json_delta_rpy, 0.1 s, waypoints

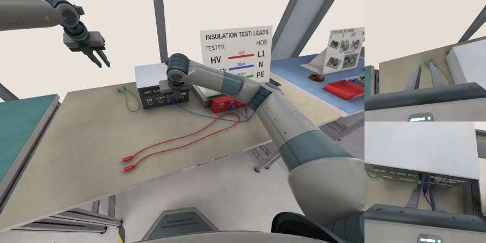R 675 -10 52, 49 10 -86, 20 -98 0, 30. L 817 330 197, 54 6 -84, 11 -99 0, 30. Base. Camera 136 -7 453, 68 -7 -73, -10 -99 0

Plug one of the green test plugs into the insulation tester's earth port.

{"right": {"position": {"x": -26.6, "y": -43.5, "z": 59.6}, "rotation": {"roll": -0.1, "pitch": 0.1, "yaw": -0.1}}, "left": {"position": {"x": 23.7, "y": -19.4, "z": -79.9}, "rotation": {"roll": 0.1, "pitch": 0.0, "yaw": 0.0}}, "base": {"forward": -0.1, "left": 0.0, "turn_left": 0.0}}
